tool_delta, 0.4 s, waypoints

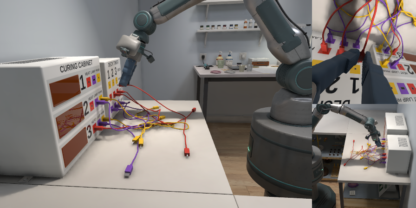R -136 152 794, -39 91 -14, -6 -18 -98, 12. Base. Camera 314, -1 30 96, 100 3 0

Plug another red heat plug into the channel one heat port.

R497491551500499500488 B500500500
